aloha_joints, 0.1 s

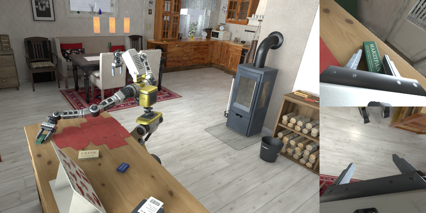R joints 142 24 -110 87 -44 97 -123, 393 -94 1110, 0 0 -100, 0 100 0, 110. L joints 37 67 -13 34 2 -62 -105, 284 888 847, -20 84 -50, 97 24 1, 62. Torso joints 300. Base. Camera -1161 1729 1795, 45 -80 -40, -86 -51 6
[0.640, 1.170, -0.227, 0.594, 0.034, -1.076, -1.840, 0.56, 2.475, 0.418, -1.922, 1.519, -0.769, 1.695, -2.139, 1.00, 0.300, 0.000, 0.000, 0.000]

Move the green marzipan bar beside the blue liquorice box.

[0.647, 1.170, -0.225, 0.590, 0.040, -1.077, -1.850, 0.54, 2.475, 0.418, -1.922, 1.519, -0.769, 1.695, -2.139, 1.00, 0.300, 0.000, 0.000, 0.000]
